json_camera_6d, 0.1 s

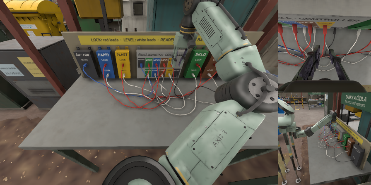R 215 -167 526, 0 68 73, 100 -2 2, 28. Base. Head 0 42. Camera 408, 0 -74 -67
{"arm": {"position": [0.215, -0.167, 0.526], "rotation": [-0.030, -0.734, 0.679, 1.000, -0.024, 0.018], "gripper": 0.028}, "base": [0.000, 0.000, 0.000], "head": [0.001, 0.732]}

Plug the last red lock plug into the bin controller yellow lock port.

{"arm": {"position": [0.215, -0.145, 0.478], "rotation": [-0.029, -0.769, 0.639, 1.000, -0.022, 0.019], "gripper": 0.039}, "base": [0.000, 0.000, 0.000], "head": [0.002, 0.732]}
